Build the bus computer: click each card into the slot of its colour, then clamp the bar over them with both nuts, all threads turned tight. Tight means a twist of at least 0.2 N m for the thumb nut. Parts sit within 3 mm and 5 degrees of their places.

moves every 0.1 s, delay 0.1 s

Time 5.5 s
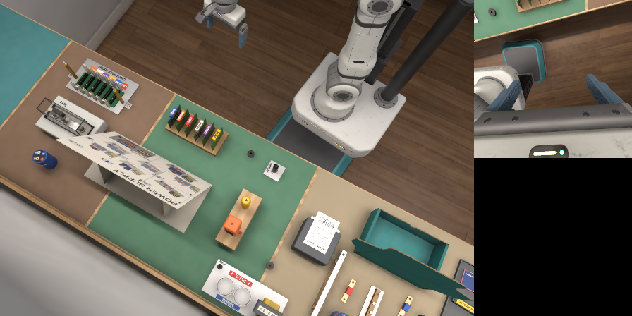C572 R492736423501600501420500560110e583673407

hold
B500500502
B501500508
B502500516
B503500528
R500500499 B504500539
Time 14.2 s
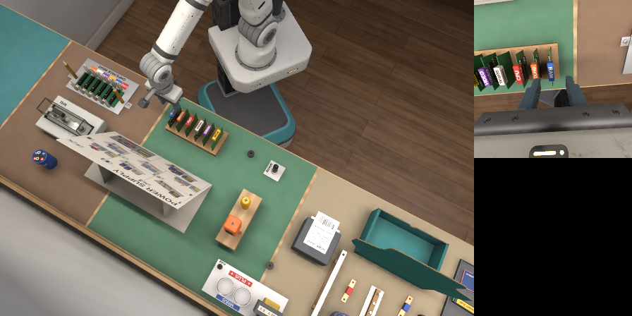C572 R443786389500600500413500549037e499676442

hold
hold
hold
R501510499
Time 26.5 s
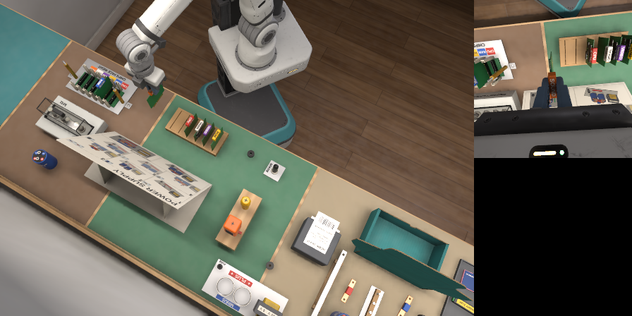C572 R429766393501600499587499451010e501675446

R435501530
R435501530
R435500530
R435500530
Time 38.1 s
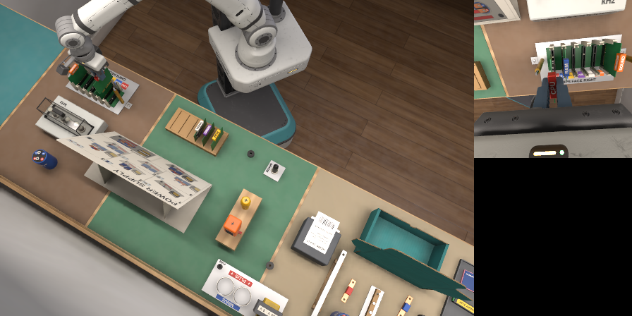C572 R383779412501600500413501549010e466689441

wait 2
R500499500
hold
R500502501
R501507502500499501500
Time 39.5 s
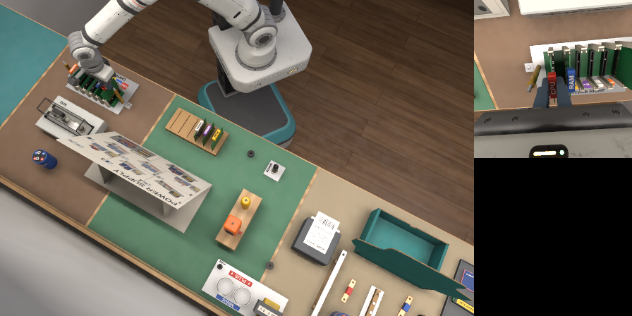C572 R384796412499600499412500548010e461693439

R500520501
R500519501
hold
hold
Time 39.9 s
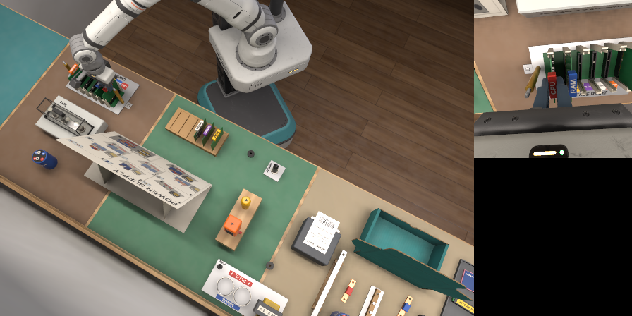C572 R384798412500600499412500548010e460694439

R500510501
R500502501501500499510
R501501501
R501500501500500500500
hold
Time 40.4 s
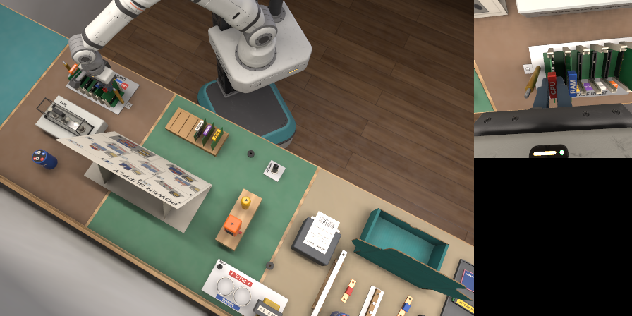C572 R384798412500600500412501548014e460694439

hold
hold
R500488500
R501476499
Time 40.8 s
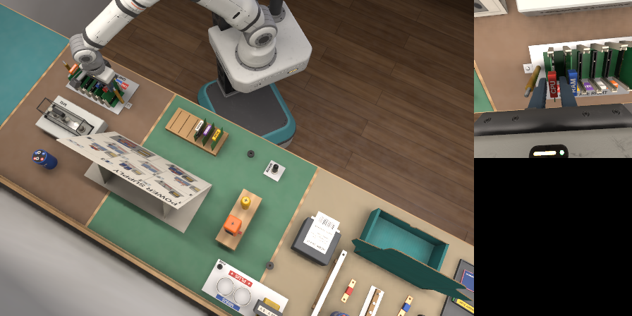C572 R384798412500600500412500548020e460693439

R509463496
R521460491
R538466482
R554479476
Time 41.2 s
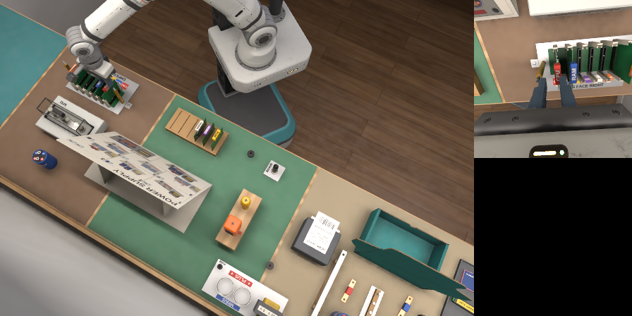C572 R387785411500600500413500548020e467689440

R563492471
R567497470
R567500470
R568500469
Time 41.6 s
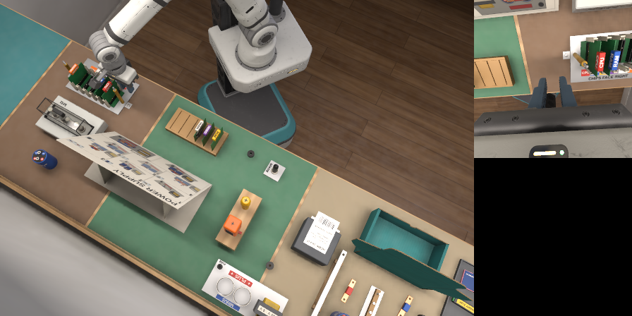C572 R410780400499600500412500548020e484680441

R568501469
R568500469
R567500470500501499500
R566501470
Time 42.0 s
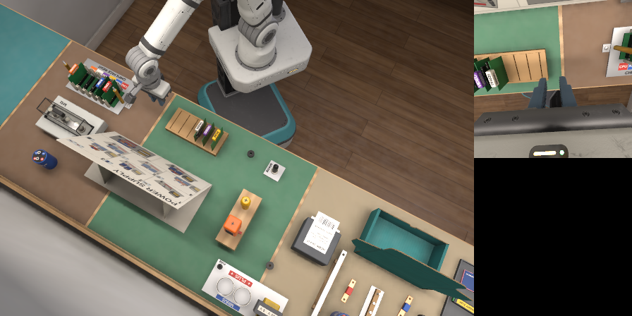C572 R437780388499600500412499548020e499676442

R562507471
R555513475
R537520483
R519523491
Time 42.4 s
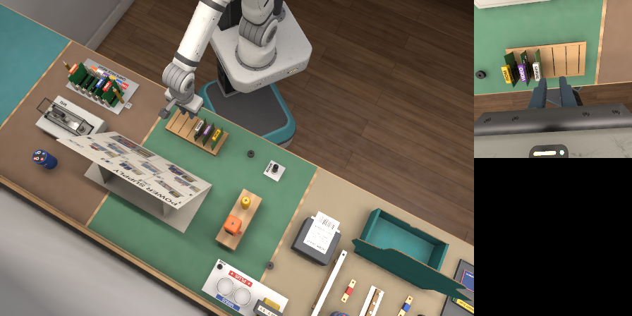C572 R462782377499600500413499549020e507674443

R506517496
hold
hold
R500500500
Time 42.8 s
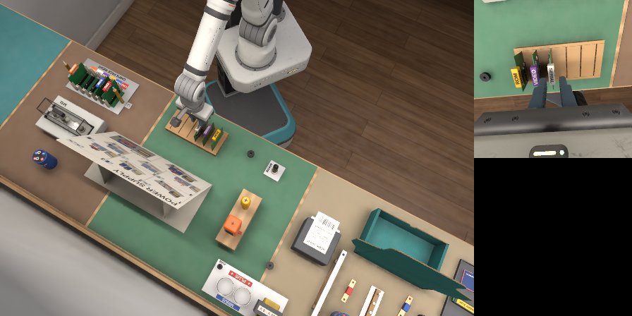C572 R467788375499600500413499549020e506675440

hold
R500506500
R500515500
R499524500
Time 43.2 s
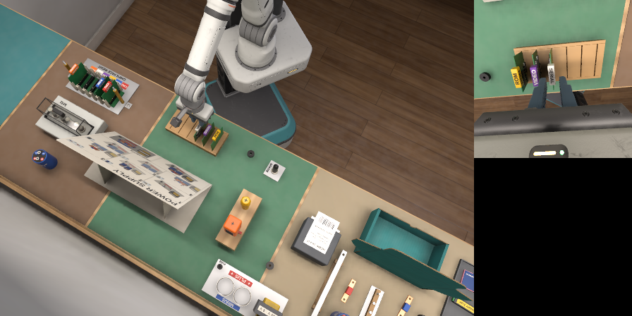C572 R467790375500600500413500549020e506675439

R500527499
R500521500500500499500
R500511500
hold
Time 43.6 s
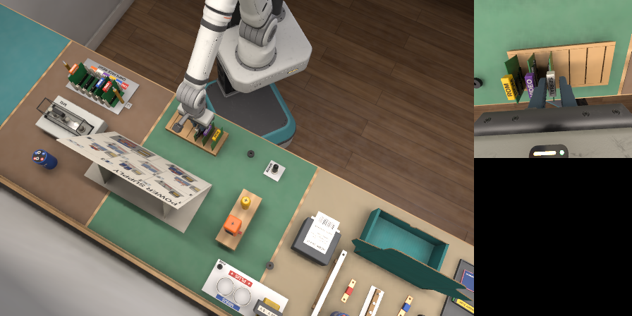C572 R467799375501600500413500549020e503677434

hold
R500499500500500500479
hold
hold
hold
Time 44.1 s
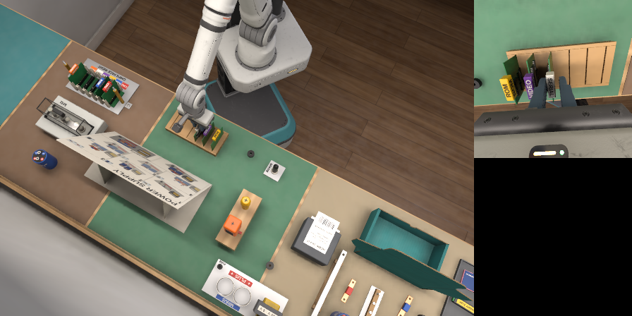C572 R467799375501600500413501549015e502677433

hold
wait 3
R500489500
R500475500
R500457500
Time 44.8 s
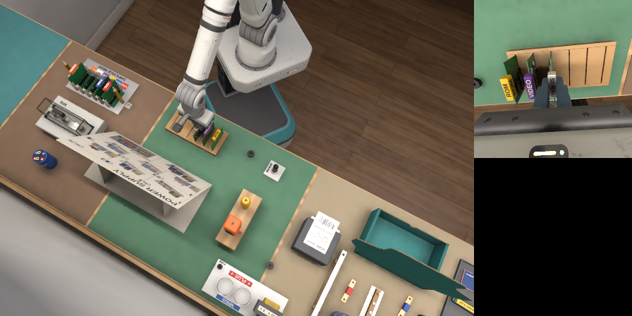C572 R467798375501600500413501549010e503677434

R500446500
R499442501
R494447503
R479460510500503500500
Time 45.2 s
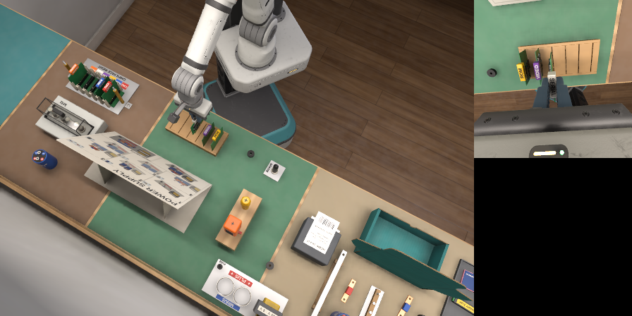C572 R466779375500600500413500549010e509674444

R463473517500509500500
R450487524500523500500
R444495526501538500500
R443500526501549500500
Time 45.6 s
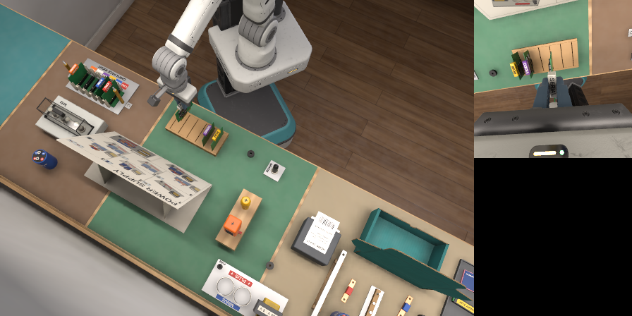C572 R454766381501600499421501561010e509673448

R445500525500553500500
R447501525500554500500
R448501525500554500500
R448501525501554500500
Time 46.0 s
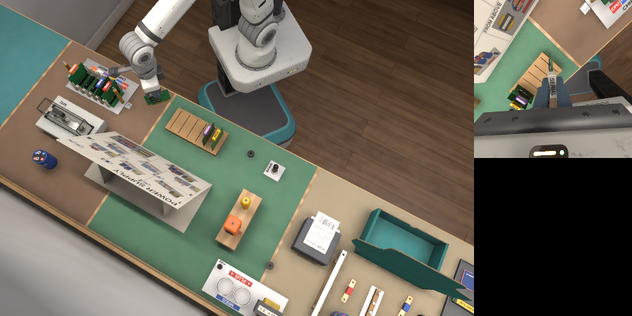C572 R432766391501600499478501598010e500675445

R448500525501554500500
R448500525501553500500
R447501524500553501500
R448501524500553501500
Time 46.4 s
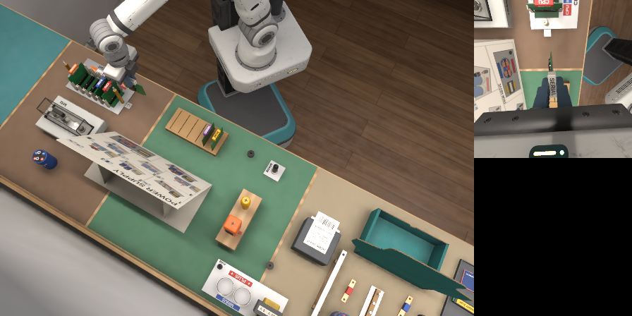C572 R412766401501600500550500587010e489678443

R448500525500554500500
R448500525500554500500
R448500525500553500500
R448500524500553500500
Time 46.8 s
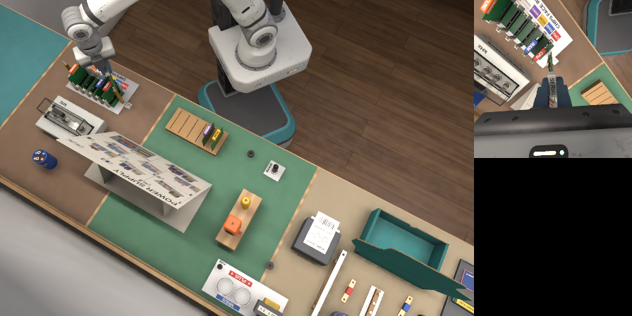C572 R391766411500600500595500530010e475684443

R446501525500551500500
R444505526500541500500
R446510526500528501500
R460522519500514501500
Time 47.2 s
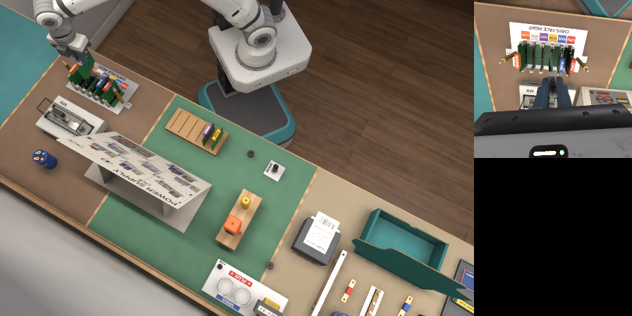C572 R369767421500600500593499463010e458694444

R476531511
R491534504501501500500
R497529501
R500518500
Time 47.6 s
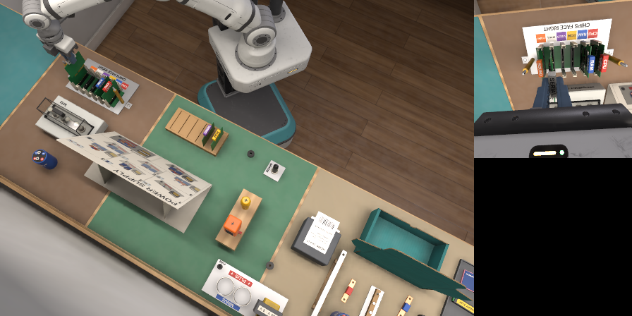C572 R357777427500600500587500452010e447703445

hold
hold
hold
hold
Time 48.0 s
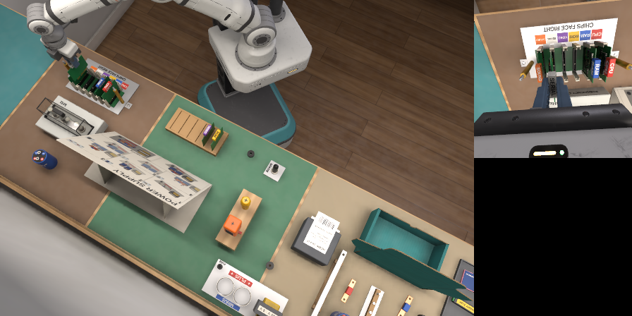C572 R357782427500600500587500451010e447704445

R500505498
R500511497
R499518498
R500522499
R500525500499500500500
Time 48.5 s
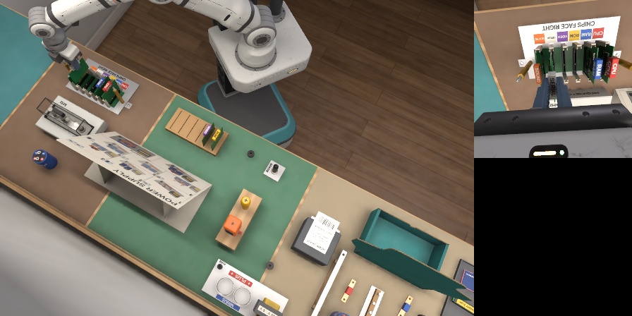C572 R357786426500600500587500452010e446705444

R500525500
R500525500
R500527500
R500525500
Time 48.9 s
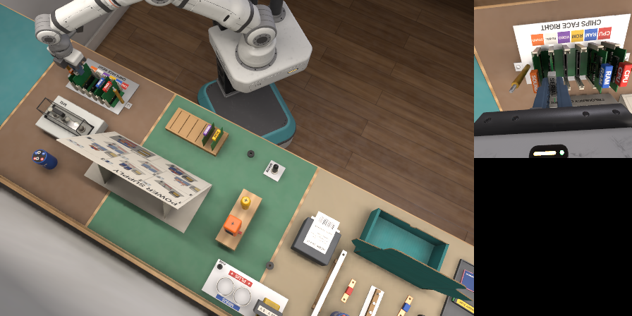C572 R357794426500600500587500452010e444707444

R500524500
R499522500
hold
hold
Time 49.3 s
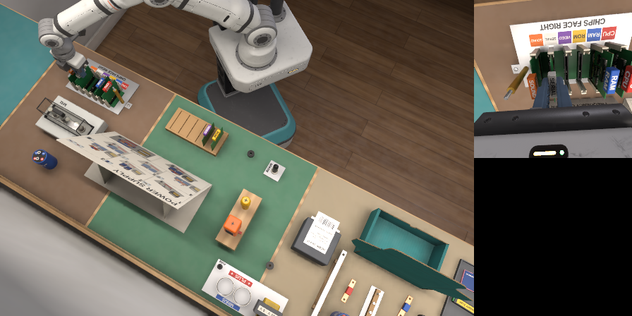C572 R357797426499600500587500452010e443708444

R500510500500500500500
R500502500500500500510
R500500500
hold
